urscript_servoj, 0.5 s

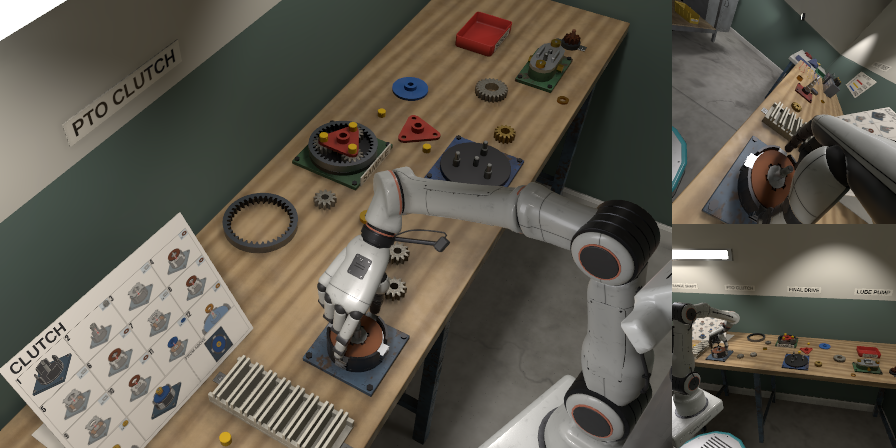R joints -12 8 108 16 86 -138, 472 227 73, 3 4 -100, -31 95 3, 75, tips 22 1 177, 21 132 178, 9 62 105, -14 57 94, -30 56 84. Torso joints 399. Base. Camera -159 778 1275, 53 -42 -73, -62 -78 0
servoj([-0.2023, 0.1390, 1.8808, 0.2804, 1.4975, -2.4077])
rq_move(114)
set_thumb([0.022, 0.001, 0.177])
set_index([0.021, 0.132, 0.178])
set_middle([0.009, 0.062, 0.105])
set_ring([-0.014, 0.057, 0.094])
set_little([-0.030, 0.056, 0.084])
set_torso([0.399])
set_base([0.000, 0.000, 0.0000])

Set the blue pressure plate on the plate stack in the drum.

servoj([-0.0839, 0.1360, 1.7858, 0.3007, 1.4689, -2.2057])
rq_move(174)
set_thumb([0.022, 0.022, 0.173])
set_index([0.021, 0.108, 0.170])
set_middle([0.009, 0.062, 0.104])
set_little([-0.030, 0.056, 0.085])
